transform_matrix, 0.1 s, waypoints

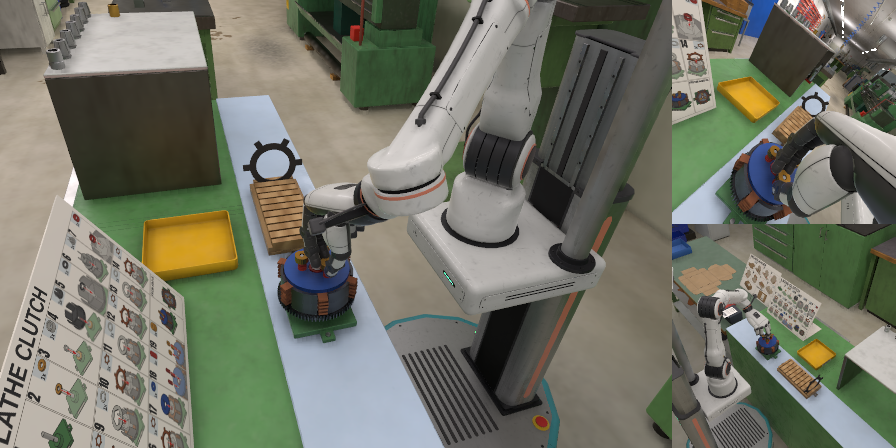R 457 121 973, 3 -8 -100, 19 -98 8, 12, tips 19 52 175, 33 80 177, 10 90 179, -14 60 82, -30 59 75. Base. Camera 642 705 1498, -26 -77 -59, -95 30 4
matrix: 0.981 0.192 0.030 0.457 0.194 -0.978 -0.077 0.121 0.015 0.082 -0.997 0.973; gripper: 0.012; thumb: 0.019 0.052 0.175; index: 0.033 0.080 0.177; middle: 0.010 0.090 0.179; ring: -0.014 0.060 0.082; little: -0.030 0.059 0.075
base: 0.000 0.000 0.000

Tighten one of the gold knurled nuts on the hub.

matrix: 1.000 -0.015 0.005 0.456 -0.014 -0.997 -0.079 0.121 0.006 0.079 -0.997 0.970; gripper: 0.000; thumb: 0.024 0.070 0.170; index: 0.032 0.075 0.175; middle: 0.009 0.076 0.173; ring: -0.014 0.060 0.083; little: -0.030 0.058 0.076
base: 0.000 0.000 0.001
